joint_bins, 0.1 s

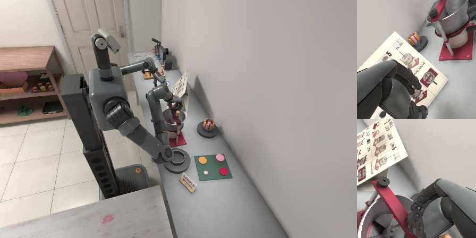R joints 33 32 -49 141 18 -104 55, 425 -11 259, 5 0 -100, 94 33 4, 18, tips 15 30 123, 25 65 125, 6 64 125, -13 57 121. L joints -18 54 19 133 78 -77 -23, 420 341 192, 0 0 -100, -71 70 0, 32, tips 17 -22 123, 26 -71 124, 6 -71 124, -15 -72 121. Torso joints 758. Base. Camera 86 -861 1023, 30 67 -68, 94 -34 8

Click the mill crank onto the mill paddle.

128 128 128 128 128 128 128 59 128 125 128 128 130 128 128 130 128 128 130 128 128 128 128 128 128 128 128 86 128 128 128 128 128 128 128 128 128 128 128 128 128 128 128 128
